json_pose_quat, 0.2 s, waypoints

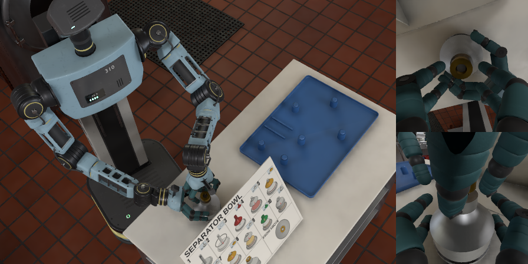R 545 104 55, 61 77 -17, 78 -62 0, 84, tips 19 -50 131, 19 50 131, -19 53 131, -19 -53 131. L 531 103 112, 6 -2 -100, -4 -100 1, 46, tips 19 31 131, 19 -31 131, -19 -31 131, -19 31 131. Base. Camera 1246 -214 1627, -51 24 -83, 54 84 -9
{"right": {"position": [0.545, 0.104, 0.055], "rotation": [0.279, -0.689, -0.332, -0.580], "gripper": 0.084, "thumb": [0.019, -0.050, 0.131], "index": [0.019, 0.050, 0.131], "middle": [-0.019, 0.053, 0.131], "ring": [-0.019, -0.053, 0.131]}, "left": {"position": [0.531, 0.103, 0.112], "rotation": [0.008, 0.999, -0.018, 0.031], "gripper": 0.046, "thumb": [0.019, 0.031, 0.131], "index": [0.019, -0.031, 0.131], "middle": [-0.019, -0.031, 0.131], "ring": [-0.019, 0.031, 0.131]}, "base": [0.000, 0.000, 0.000]}

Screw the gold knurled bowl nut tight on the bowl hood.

{"right": {"position": [0.544, 0.104, 0.055], "rotation": [0.276, -0.691, -0.335, -0.578], "index": [0.019, 0.051, 0.131], "middle": [-0.019, 0.035, 0.132], "ring": [-0.019, -0.033, 0.132]}, "left": {"position": [0.528, 0.096, 0.111], "rotation": [-0.001, 0.985, 0.173, 0.002], "index": [0.019, -0.032, 0.131]}}
